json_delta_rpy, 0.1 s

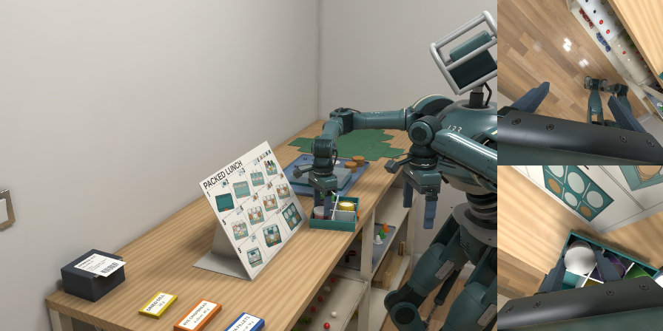R 470 -80 58, 0 -1 -100, 27 -96 1, 55. L 335 328 220, 0 0 -100, 0 -100 0, 110. Base. Camera 841 1389 751, -8 -94 -34, -99 10 -3

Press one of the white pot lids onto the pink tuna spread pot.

{"right": {"position": {"x": 0.0, "y": -0.1, "z": 1.1}, "grip": 0.59}}
